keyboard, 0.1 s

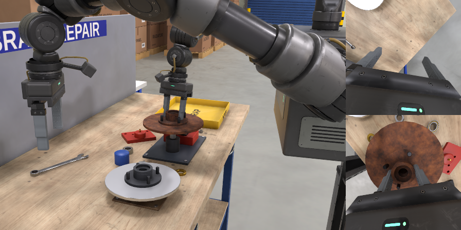R 12 396 1221, -8 99 -14, -83 1 56, 54. L -249 274 701, 0 100 0, 7 0 -100, 110. Base. Camera 544, 1 31 95, 100 -3 0

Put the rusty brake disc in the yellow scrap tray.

R> d2 r17 w9 e2 x10
